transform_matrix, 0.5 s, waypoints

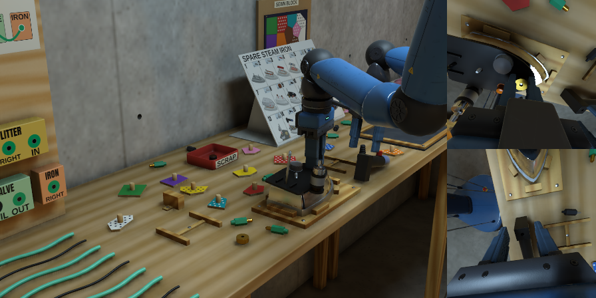R 465 -77 95, -5 26 -96, 98 17 0, 48. L 475 96 92, 0 0 -100, 30 -95 0, 22. Base. Camera -308 1007 536, 73 -60 -33, -64 -77 -2
right matrix: -0.166 0.985 -0.049 0.465 0.950 0.173 0.261 -0.077 0.265 -0.003 -0.964 0.095; gripper: 0.048
left matrix: 0.955 0.297 0.001 0.475 0.297 -0.955 0.002 0.096 0.001 -0.002 -1.000 0.092; gripper: 0.022
base: 0.000 0.000 0.000

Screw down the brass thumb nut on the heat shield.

right matrix: -0.166 0.985 -0.049 0.465 0.950 0.173 0.260 -0.076 0.265 -0.003 -0.964 0.095; gripper: 0.047
left matrix: 0.690 -0.724 0.002 0.476 -0.724 -0.690 0.000 0.096 0.001 -0.002 -1.000 0.093; gripper: 0.017
base: 0.001 0.000 0.000
